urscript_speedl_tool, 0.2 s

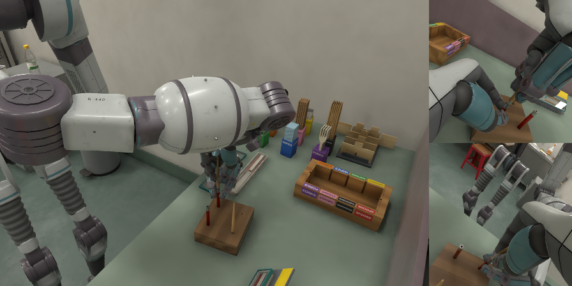R 7 553 625, 0 100 0, -90 0 44, 0, tips 21 46 153, 25 69 155, 9 54 91. L 10 620 632, -19 50 -84, -98 0 22, 0, tips 21 -47 153, 25 -70 154, 9 -56 79. Camera 706, 0 58 81, 100 0 0

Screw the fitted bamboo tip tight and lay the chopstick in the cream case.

speedl(in_tool([0.002, -0.001, 0.002, 0.00, 0.01, 0.95]), a=5) # right
rq_move(255) # right
set_thumb([0.000, 0.000, 0.000]) # right
set_index([0.001, -0.013, -0.003]) # right
set_middle([0.000, 0.004, -0.010]) # right
speedl(in_tool([0.000, 0.000, 0.000, 0.00, 0.00, 0.00]), a=5) # left
rq_move(255) # left
set_thumb([0.000, 0.000, 0.000]) # left
set_index([0.000, 0.000, 0.000]) # left
set_middle([0.000, 0.000, 0.000]) # left
